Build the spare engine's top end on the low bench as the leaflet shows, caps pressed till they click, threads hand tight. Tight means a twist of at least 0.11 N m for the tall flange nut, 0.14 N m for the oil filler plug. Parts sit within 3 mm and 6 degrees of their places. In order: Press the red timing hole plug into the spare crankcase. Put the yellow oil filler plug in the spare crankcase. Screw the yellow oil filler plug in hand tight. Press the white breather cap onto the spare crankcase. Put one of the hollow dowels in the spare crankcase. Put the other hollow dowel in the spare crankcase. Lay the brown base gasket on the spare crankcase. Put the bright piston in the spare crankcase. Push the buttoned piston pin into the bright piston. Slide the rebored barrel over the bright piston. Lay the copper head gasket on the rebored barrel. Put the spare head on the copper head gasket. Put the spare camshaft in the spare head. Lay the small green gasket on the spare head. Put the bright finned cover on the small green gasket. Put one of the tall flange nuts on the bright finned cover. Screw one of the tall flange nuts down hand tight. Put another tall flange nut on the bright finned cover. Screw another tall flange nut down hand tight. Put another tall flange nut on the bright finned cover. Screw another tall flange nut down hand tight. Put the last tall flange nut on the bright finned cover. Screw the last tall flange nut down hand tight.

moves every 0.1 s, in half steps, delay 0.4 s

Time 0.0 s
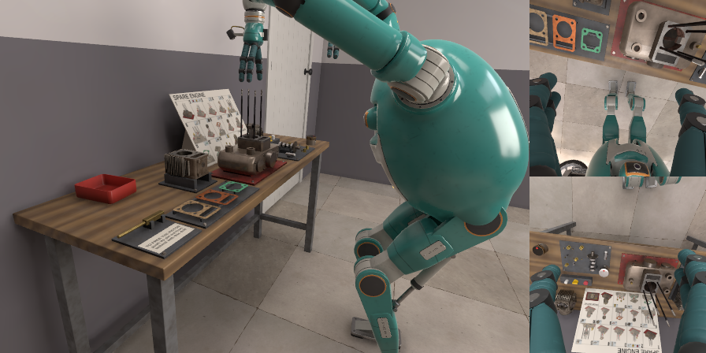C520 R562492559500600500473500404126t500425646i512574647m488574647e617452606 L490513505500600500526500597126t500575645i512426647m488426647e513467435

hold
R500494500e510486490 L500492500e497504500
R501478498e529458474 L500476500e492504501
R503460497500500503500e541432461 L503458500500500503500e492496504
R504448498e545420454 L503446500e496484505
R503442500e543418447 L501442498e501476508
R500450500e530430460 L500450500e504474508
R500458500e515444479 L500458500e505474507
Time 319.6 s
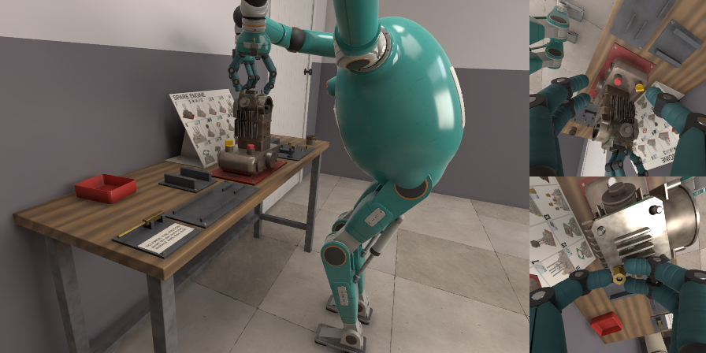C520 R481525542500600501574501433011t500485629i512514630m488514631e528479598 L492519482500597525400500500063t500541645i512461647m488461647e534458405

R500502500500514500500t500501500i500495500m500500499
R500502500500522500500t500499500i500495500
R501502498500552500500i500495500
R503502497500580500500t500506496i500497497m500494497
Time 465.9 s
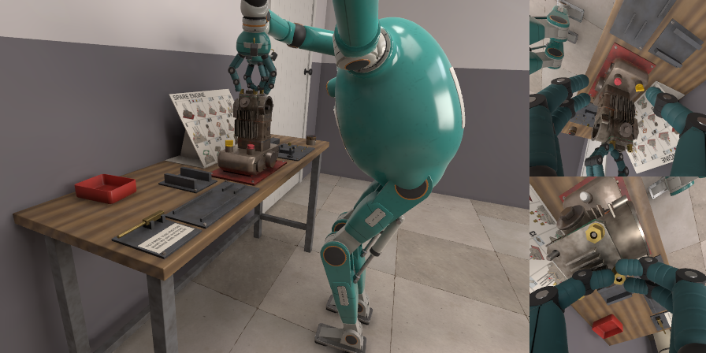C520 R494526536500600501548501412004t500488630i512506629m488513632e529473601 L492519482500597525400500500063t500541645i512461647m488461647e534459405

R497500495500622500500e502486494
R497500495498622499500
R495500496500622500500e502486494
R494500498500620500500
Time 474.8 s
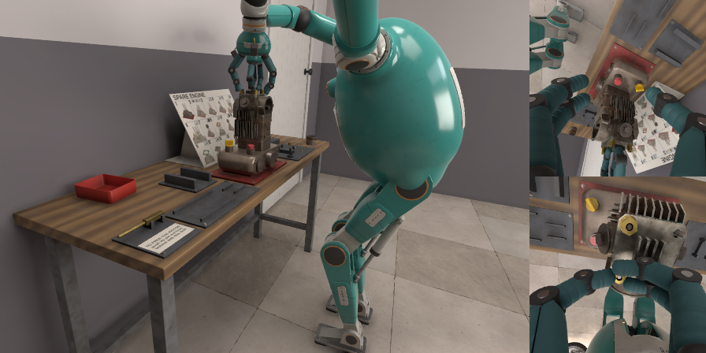C520 R491526536500600500519500598001t500489630i512503628m488513632e532459597 L492519481500597525400500500063t500541645i512461647m488461647e534459405

R504500495500378500500i500507501m500501500e497514503
R505500497500378500500t500499499i500506501
R505500497500380500500i500505501m500499499
R506500499500378500500i500503501m500498499
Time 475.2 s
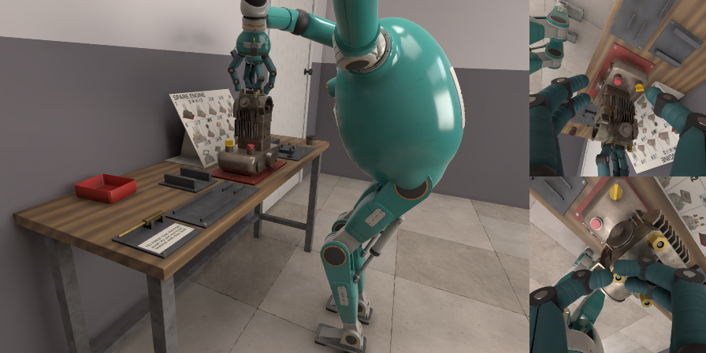C520 R492526535501600501440500580008t500486630i512506628m488515632e531464598 L492519482500597525400500500063t500541645i512461647m488461647e534459405

R504500501500378500500i500502501e497512503
R506500502500378500500i500502501
R505500504500380500500
R503502505500380500500t500501500e500514510
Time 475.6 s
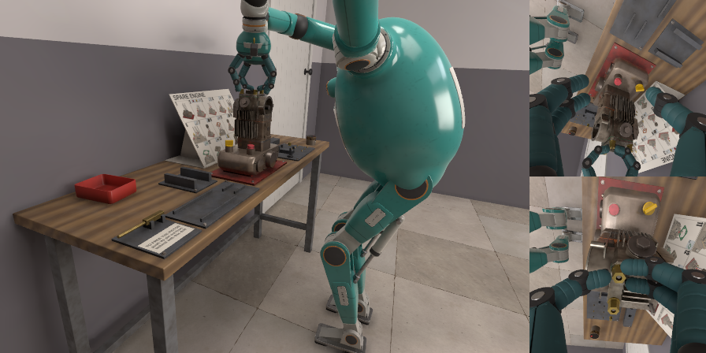C520 R493526534500600501400500503011t500485629i512512629m488515631e530468598 L492519482500597525400500500063t500541645i512461647m488461647e534459405

R503500505500378500500
R502500504500378500500
R501500506500378500500e497512503
R498500506500380500500
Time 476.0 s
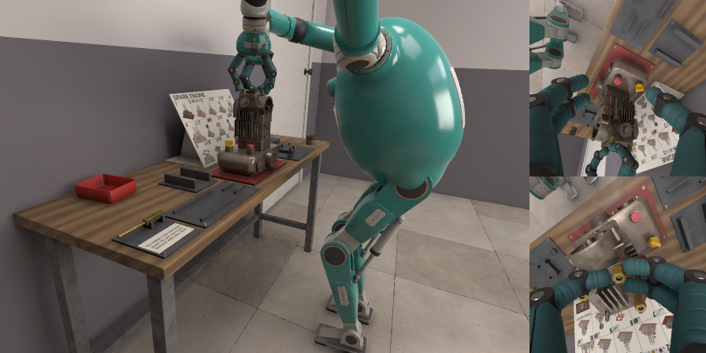C520 R494526535500600501427501431012t500485629i512513630m488514631e530470599 L492519482500597525400500500063t500541645i512461647m488461647e534459405

R498500506500380500500
R496500505500380500500e499508502
R496500505502380501500
R495500503502378501500
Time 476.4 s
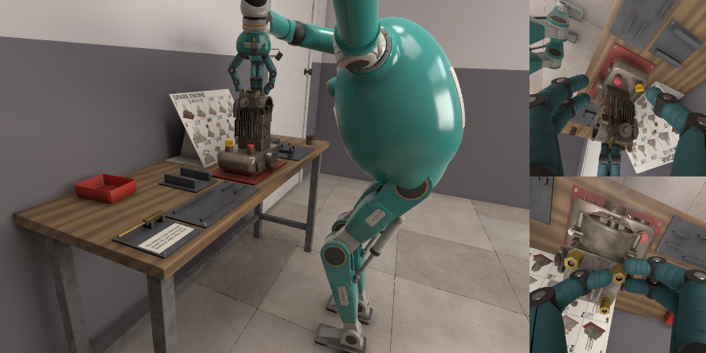C520 R494525536500600501519501402011t500486629i512513630m488514631e530473601 L492519482500597525400500500063t500541645i512461647m488461647e534459405

R494502501500378500500e497508495
R494500501500380500500
R496500499500380500500
R494500498500388500500
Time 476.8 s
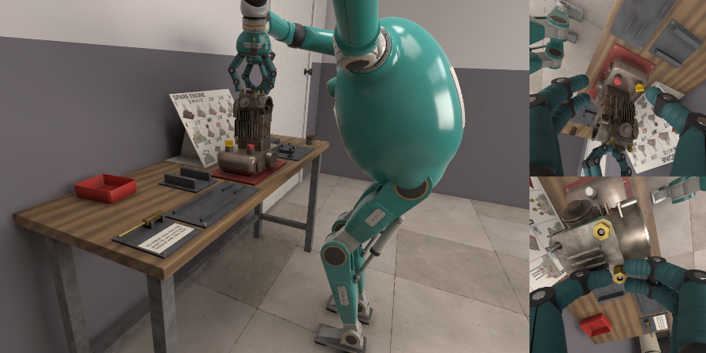C520 R493525537499600501588501453011t500486629i512513630m488514631e529475601 L492519482500597525400500500063t500541645i512461647m488461647e534459405

R497500497500428500500e500498497
R500500500500472500500
hold
hold
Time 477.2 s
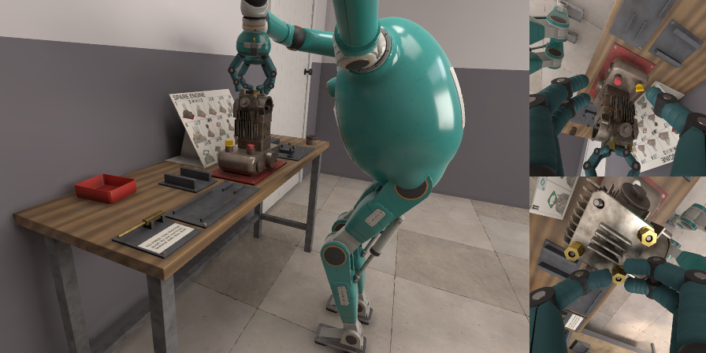C520 R492525537500600501593500537011t500486629i512513630m488514631e529478601 L492519482500597525400500500063t500541645i512461647m488461647e534459405

R500500500502504501500t500504500i500496500m500495499
R500500500502508501500t500505500
R500500500500514500500i500496500m500495499
R500500500500524500500t500499500i500496501m500500499
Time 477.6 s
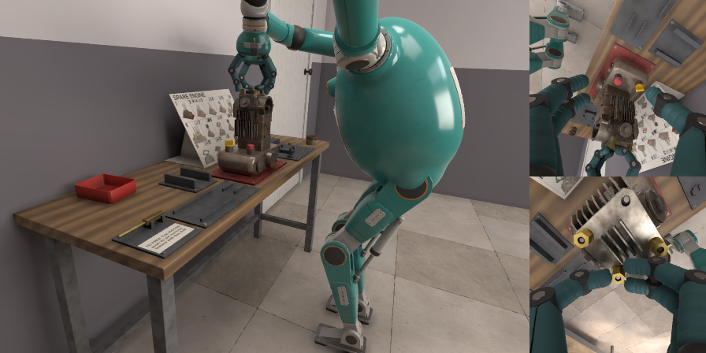C520 R492525537500600501587500549011t500486629i512513630m488514631e529477601 L492519482500597525400500500063t500541645i512461647m488461647e534459405

R502502501500558500500i500496500
R504502501500594500500i500495500
R504502501500612500500t500504498i500498499m500496499e502492504
R506500499500614500500i500499499
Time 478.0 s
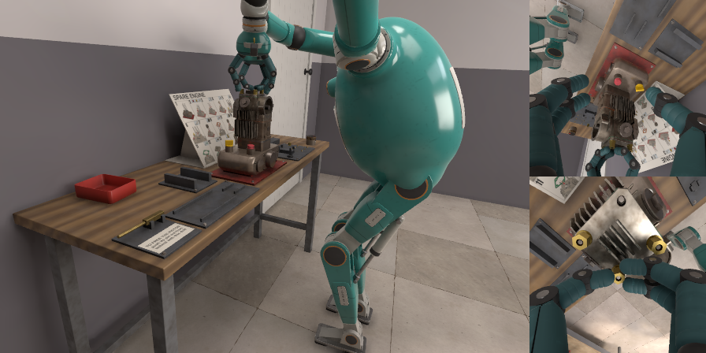C520 R492525537500600501592500539005t500488630i512509630m488512631e529476600 L492519482500597525400500500063t500541645i512461647m488461647e534459405

R504500498500614500500t500505498m500495498
R504500498500612500500t500505498i500499499m500493497
R505500497500614500500e503486500
R504500495500614500500t500505497i500498499m500492496
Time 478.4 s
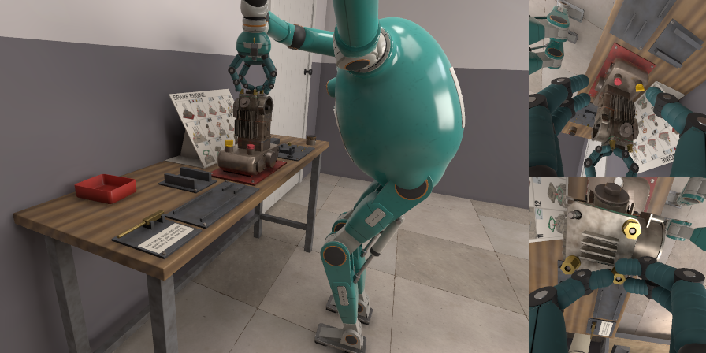C520 R493526537500600501597501475005t500488629i512506630m488514631e529476601 L492519482500597525400500500063t500541645i512461647m488461647e534459405

R502500494500614500500t500506497i500498499
R501502496498610499500t500507496i500498499m500491496
R501502496498592499500i500498499e501490498
R500502497500572500500i500498499m500490495
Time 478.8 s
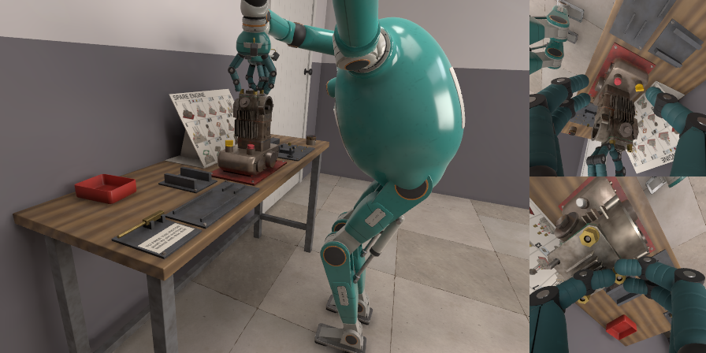C520 R494526536500600502536502407003t500489630i512505629m488513631e529473601 L491519482500597525400500500063t500541645i512461647m488461647e534459405

R500502497500560500500t500508495i500498499m500489495
R498502496500558500500
R498502496500558500500t500509494i500498499m500488494
R497502497500558500500
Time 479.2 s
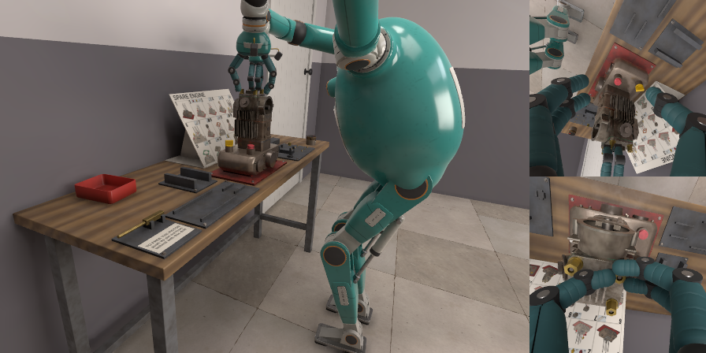C520 R494526535500600501469501405001t500489630i512503628m488513631e530471600 L492519482500597525400500500063t500541645i512461647m488461647e534459405

R497502497500558500500t500510494i500498499m500487494e501490496
R497502497500558500500
R497502497500560500500t500511493i500498499m500486493
R496502499500558500500
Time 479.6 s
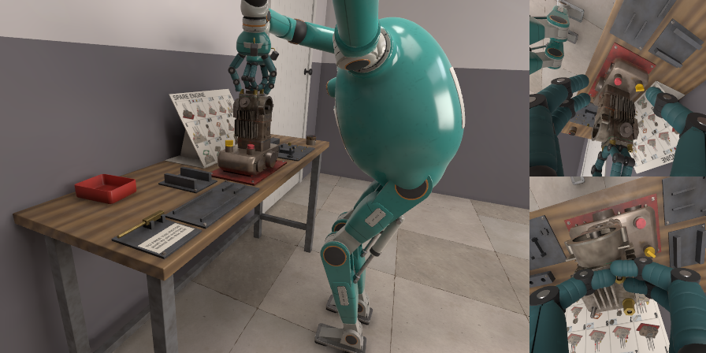C520 R494526535500600501437501423001t500489630i512501627m488513632e530471600 L492519482500597525400500500063t500541645i512461647m488461647e534459405

R496502499500558500500t500513492i500497498m500485492
R496502499500558500500
R496502499500558500500t500513491i500497498m500484491e503488497
R496502499500558500500
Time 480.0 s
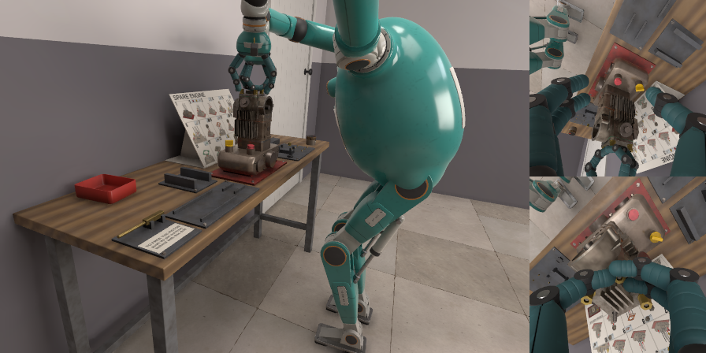C520 R493526534500600501410501457000t500489630i512500627m488513632e530469599 L492519482500597525400500500063t500541645i512461647m488461647e534459405

R494502501500558500500t500514490i500496497m500483490
R494502501500558500500
R496502502500558500500t500515489i500495497m500482489
R496502502500558500500
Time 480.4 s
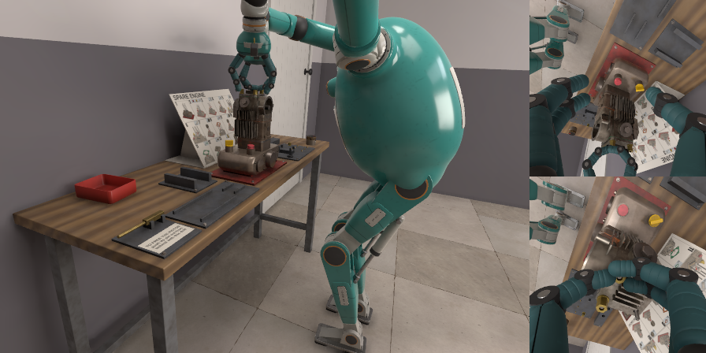C520 R493526534500600501400500498000t500490630i512500627m488513632e530468598 L492519482500597525400500500063t500541645i512461647m488461647e534459405

R496502502500558500500e501490496
R496502502500558500500t500517488i500495496m500481488
R495502503500558500500
R496502505500558500500
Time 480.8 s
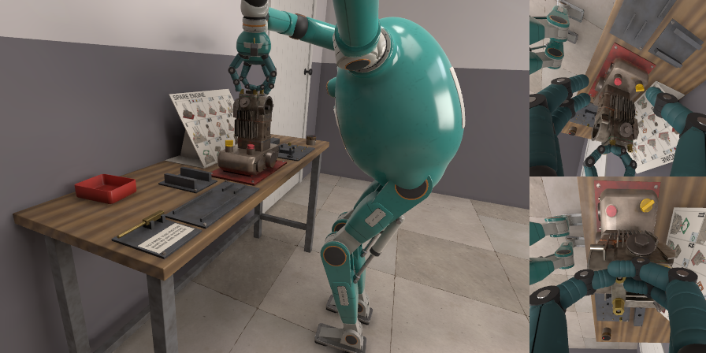C520 R492526534501600501409500541000t500490630i512499627m488513632e530466598 L492519482500597525400500500063t500541645i512461647m488461647e534459405

R496502505500558500500t500518487i500494495m500479487
R496502505500558500500e504484498
R496502505500558500500
R498502506502560501500
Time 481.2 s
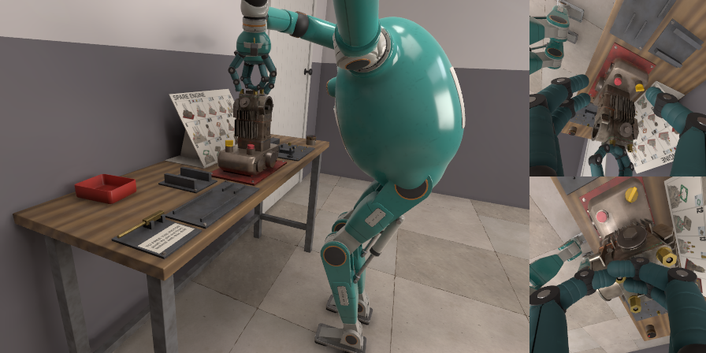C520 R492526534501600501434500575000t500490630i512499627m488513632e531465597 L492519481500597525400500500063t500541645i512461647m488461647e534459405

R498502506500560500500
R498502506500556500500
R499502504500542500500
R499502504500528500500
